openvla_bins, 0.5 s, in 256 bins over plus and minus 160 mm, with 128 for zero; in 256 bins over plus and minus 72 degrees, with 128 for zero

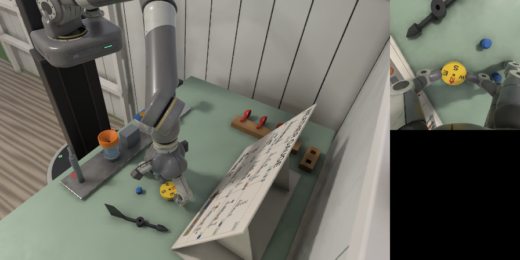R -73 170 770, -1 76 65, -64 -51 58, 49, tips 0 -40 164, 30 113 166, 0 32 160, -30 112 167. Base. Camera 665, 4 -74 -68

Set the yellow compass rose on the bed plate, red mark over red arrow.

114 65 72 127 115 115 57 128 128 128 128 118 133 128 128 128 128 122 131 128 128 128
